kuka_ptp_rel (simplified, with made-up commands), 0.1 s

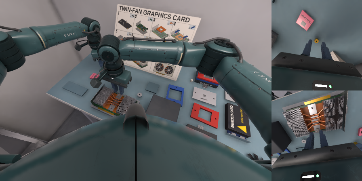R joints 79 3 -87 91 79 -92 -68, 389 75 73, 1 0 -100, 42 91 0, 19. L joints 86 25 -99 61 -88 78 -49, 590 188 42, 0 -1 -100, 99 10 0, 32. Torso joints 358. Base. Head 0 54. Camera 102 0 473, 58 0 -81, 0 -100 0

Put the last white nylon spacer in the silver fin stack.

R: PTP_REL {A1 0.19, A2 2.72, A3 1.33, A4 3.07, A5 0.34, A6 -1.33, A7 2.30}
L: PTP_REL {A1 -0.22, A2 -0.08, A3 -0.07, A4 -0.10, A5 -0.11, A6 -0.23, A7 0.01}
SET_torso({t1 2.6})
